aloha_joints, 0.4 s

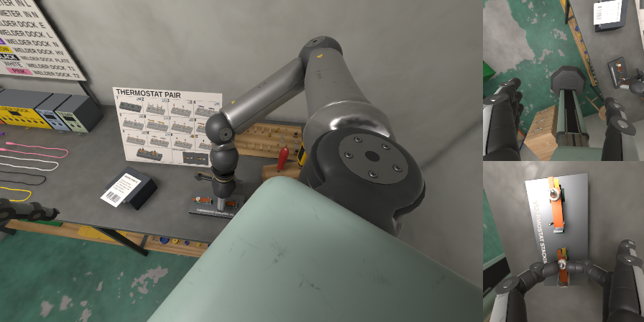R joints 91 65 -118 133 -64 -18 -147, 339 -268 45, 2 8 -100, 50 -87 -6, 7, tips 0 -15 129, 23 90 139, 0 10 130, -23 88 140. L joints 146 28 -111 121 -71 46 -88, 398 102 402, 0 0 -100, 0 -100 0, 126, tips 0 76 145, 23 -74 147, 0 -74 147, -23 -74 147. Torso joints 775. Base. Head -52 52. Camera 100 -61 675, 38 -48 -79, -79 -62 0
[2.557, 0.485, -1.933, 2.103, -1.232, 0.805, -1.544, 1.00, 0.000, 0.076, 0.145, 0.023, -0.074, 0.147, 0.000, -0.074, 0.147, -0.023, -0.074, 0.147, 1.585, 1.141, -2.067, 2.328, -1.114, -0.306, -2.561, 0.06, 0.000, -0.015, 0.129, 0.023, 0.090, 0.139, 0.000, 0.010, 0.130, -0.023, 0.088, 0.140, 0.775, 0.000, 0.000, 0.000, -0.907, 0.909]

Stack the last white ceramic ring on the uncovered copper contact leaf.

[2.557, 0.484, -1.933, 2.103, -1.232, 0.805, -1.543, 1.00, 0.000, 0.076, 0.145, 0.023, -0.074, 0.147, 0.000, -0.074, 0.147, -0.023, -0.074, 0.147, 1.578, 1.134, -2.070, 2.327, -1.114, -0.320, -2.556, 0.00, 0.000, -0.012, 0.127, 0.023, 0.094, 0.136, 0.000, 0.006, 0.128, -0.023, 0.088, 0.140, 0.775, 0.000, 0.000, 0.000, -0.907, 0.909]
